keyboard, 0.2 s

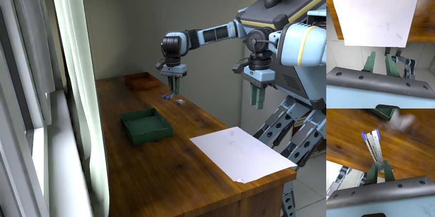R 25 402 1169, 0 100 0, -85 0 53, 18. L 287 349 838, 0 100 0, -19 0 98, 28. Base. Camera 492, -2 38 92, 100 6 0

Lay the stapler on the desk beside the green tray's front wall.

R> d26 s32 e20 x8
